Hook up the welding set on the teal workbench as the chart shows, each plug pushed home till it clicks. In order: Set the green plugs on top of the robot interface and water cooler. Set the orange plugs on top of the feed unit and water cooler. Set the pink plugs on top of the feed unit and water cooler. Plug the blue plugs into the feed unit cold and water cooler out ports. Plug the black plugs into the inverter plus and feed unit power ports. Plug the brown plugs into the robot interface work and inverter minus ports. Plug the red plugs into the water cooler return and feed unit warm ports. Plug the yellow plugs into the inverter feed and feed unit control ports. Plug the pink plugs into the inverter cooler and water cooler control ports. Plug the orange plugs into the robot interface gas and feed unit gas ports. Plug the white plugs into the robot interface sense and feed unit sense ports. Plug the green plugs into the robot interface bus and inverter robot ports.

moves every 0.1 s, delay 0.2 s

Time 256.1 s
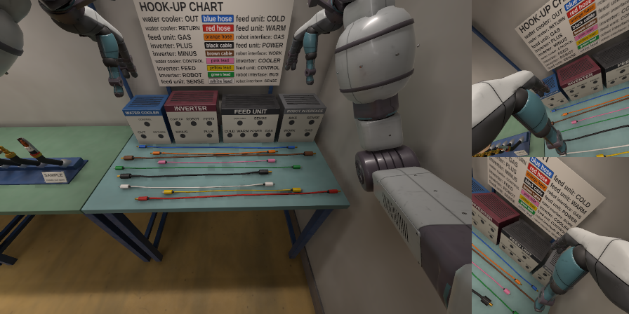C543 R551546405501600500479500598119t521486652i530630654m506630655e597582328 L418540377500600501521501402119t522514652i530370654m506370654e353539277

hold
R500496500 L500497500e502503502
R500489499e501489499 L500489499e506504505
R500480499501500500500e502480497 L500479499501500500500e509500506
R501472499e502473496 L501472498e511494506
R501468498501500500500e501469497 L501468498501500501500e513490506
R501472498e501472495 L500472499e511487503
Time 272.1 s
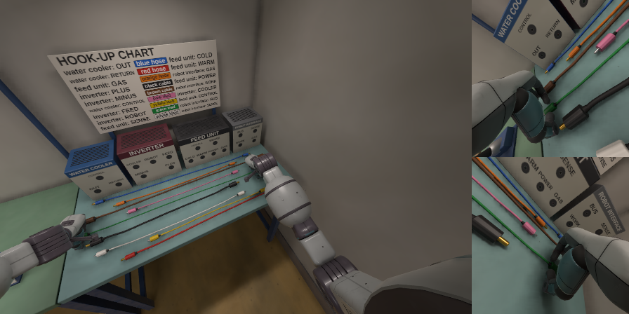C543 R525680410524595520457492590011t524536633i526581635m508554593e573649277 L337678322470595494544509410012t524465633i526419635m508446593e331571206

R500502500t500503500i501495500 L507501503
Rt500502500i500495500 L506500503
Rt500502500i500498500 L503500502
Rt501501499i501497498
R500502500t502509496i502490495m500500497 Lt500499500i500502500
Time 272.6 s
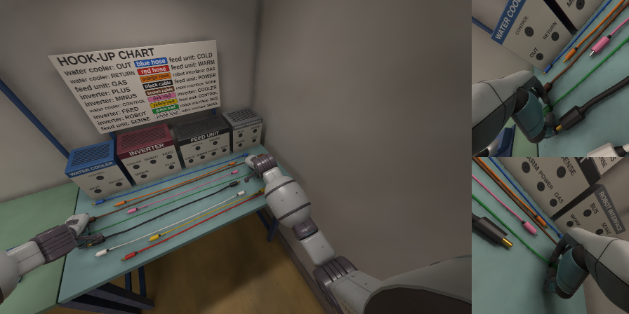C543 R525681411524595520457492590004t524540633i527574636m508554593e573649277 L340679324470595495544509410012t524464633i526419635m508446593e332573207

Rt502516492i503483491m500499496 Lt500496500i500505500
Rt503518491i504483490m500500496
Rt503519491i504481490m500500496 L500501500i501505500
Rm501500496 Li501505500
Rm501500496 Lt500498500i500505500
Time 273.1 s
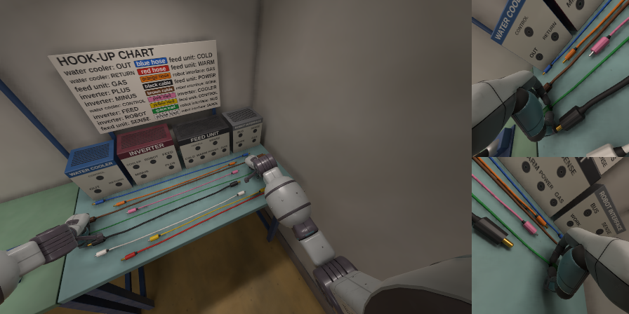C543 R525681410524595520457492590001t524541632i527572634m508554588e573649277 L340679324470595495544509410006t524461633i526423635m508446593e332573207

Rm500500496 Lt501502500i500501500
L500500500t501494497i501507496m500500498
Rm500500496 Lt502486493i503513492m500501496
Lt503480490i504518489
Lm500500496
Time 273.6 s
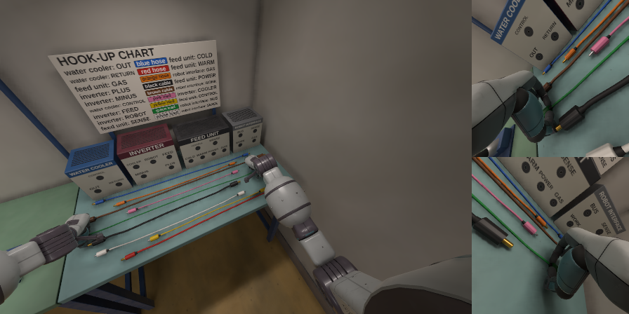C543 R525681411524595520457492590001t524541632i527572635m509554582e573650277 L340680323470595495544509410003t524460633i527428635m508446591e332573208

Rm500502499 L500500501t503480491i504519490m501500496
Lm501500496
Lt502484493i503516492m500500496
L500501500t502488494i503512493m500500496
Lt501491496i502509495m500500496
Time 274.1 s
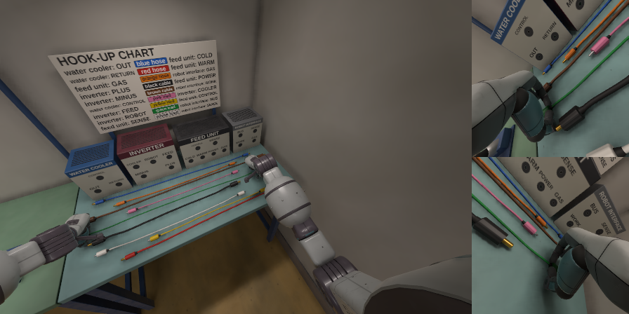C543 R525681411524595520457492590002t524541632i527572635m509556579e573650277 L340680324470595495544509410001t524459633i527428635m509446585e332573208

Lm500500496
Lt501489496i501511495m500499498
Lt502487494i502513493m500498499
Lt503485493i503515492m500498499
Lt503483492i503516490
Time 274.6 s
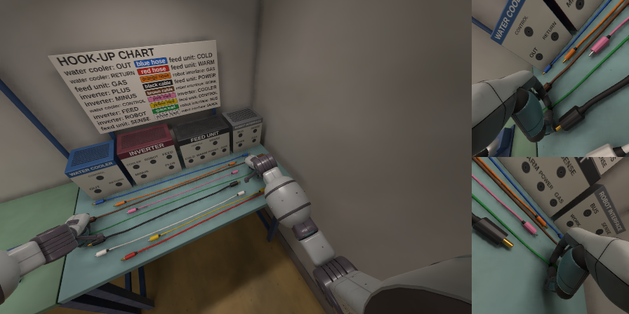C543 R525681411524595520457492590002t524541632i527572635m509556579e573650277 L340680324470595495544509410002t523459633i527428635m509446579e332573208

R500501500 L500500500t503480490i503519488
R500495500 L500495500
R500487500 L500489501
R500475501t503518492i504483490m500500499 L501479502
R500467501t502514494i503486492m500500498 L502471502
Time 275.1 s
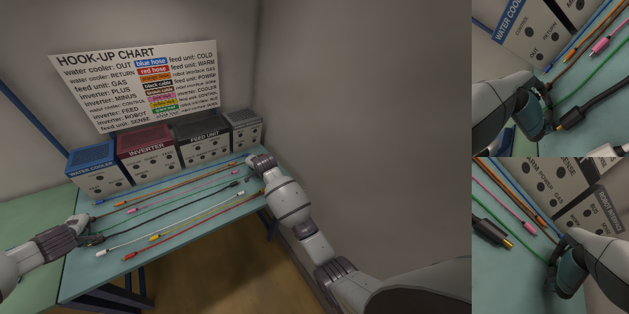C543 R525680410524595520457492590002t524541632i527572635m509556579e573649277 L340678323470595495544509410001t523458632i530428636m509444578e332573207

R500458506t502510496i502490495 L501461506
R500451512t502509496i502491495 L501454512t505482491
R499449519t502511495i502489494m500500501 L501452517
R498452523t502514494i503487493 L499452521
R497454526499499500500t502513494 L499453524
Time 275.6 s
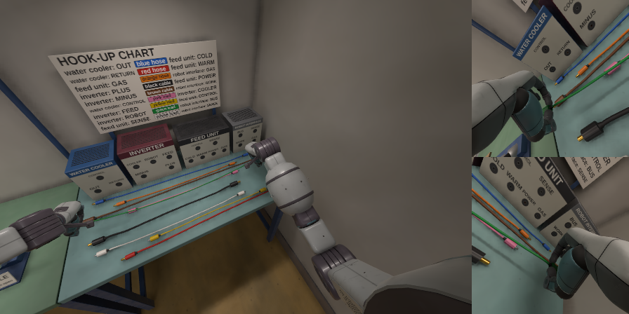C543 R524658414524595521457491590002t524541632i527572635m509556577e573646285 L341658328469595495544510410001t523458632i530428636m509444578e330565206

R497454528t501509496i501491495m500500499 L499453526e499497514
R498455530t501508497 L500455528e500500517
R499456532m500500501 L500456530
R499457534t502509496m500500501 L500458532
R498463535 L501463534
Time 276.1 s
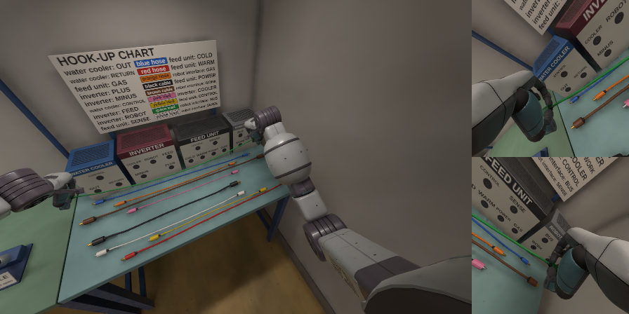C543 R523633430524595520456492590002t524541633i527572635m509556577e569635305 L340633341470595495544509410001t523458632i530428636m509444578e329563212

R495469541t502509497i502492496 L498469539500500501500
R492477546t502511496i502490495 L495478544
R487489549t502513494i502488493 L490490548
R483497551t502515493i502486492 L485498549t506482491i501520487e511515542
R479502551t502517492i503484491 L482502549e512512541
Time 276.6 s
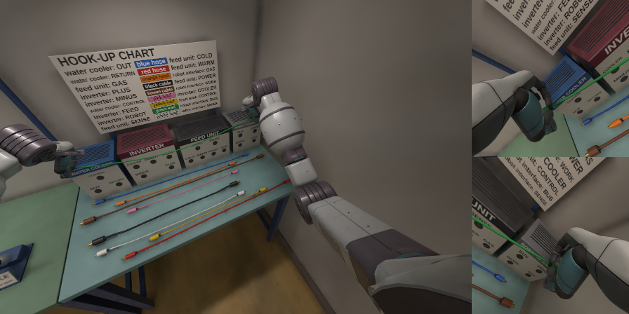C543 R521618449524595519456493590002t524541633i528572635m509556578e561618325 L340617360470595494544509410001t523458632i530428636m509444578e332570229

R479503549502499500500t503519491i504482489e482458528 L481503549e515511541
R481503548t503520490e483453526 L481504548e517509540
R487508543e478456522 L482508544502500501500i504519488e517508537
R492522527e483478511 L487518529e512509524
R496529512 L493523514
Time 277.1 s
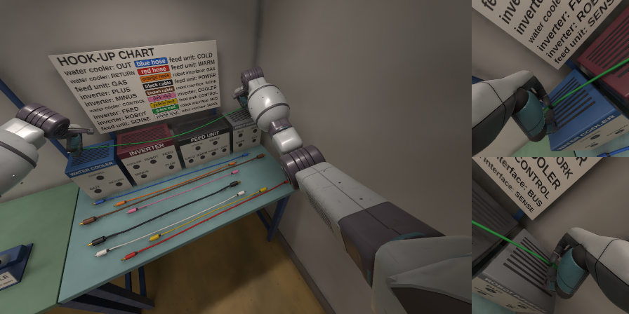C543 R511618479524595519456493590002t524541633i527572635m509556578e549594341 L330617389470595494544508411002t526459633i527428635m509444578e340577252

R500527503 L496519503
R501516500 L498512499
R501507499501500500500t503518491i504483489 L500505499
R501506499t502514494i503486492m500500499
Rt502510496i502490495m500501498
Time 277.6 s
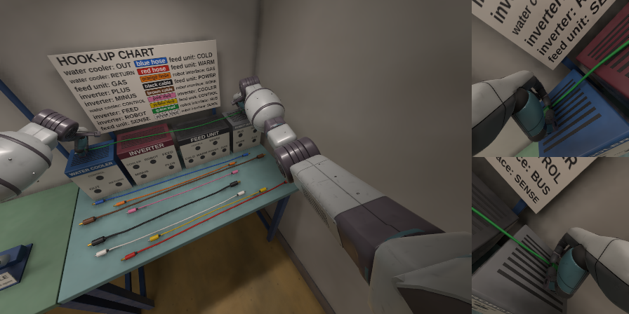C543 R510628484523595520456492589002t524541633i527572635m509556578e544589344 L327626395469595495544509411002t526459633i527428635m509444578e344581259

Rt502508497i502492496m500500499
L499501500
Rt502510495i502490494m500499501
Rt502513495i502487493m500500501
Rt502515494i502486492 L499501500
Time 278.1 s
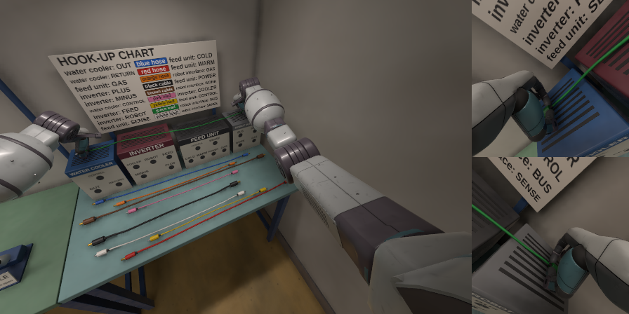C543 R510629484524595520456492589002t524541633i528572635m509556577e544589344 L327626394469595495544510411002t526459633i527428635m509444578e344581259

Rt502516492i503484490
Rt503518491i504482489
Rt503519491i504481489
Lt502480490
Rt501510496i502490495 Lt501490496i502510495
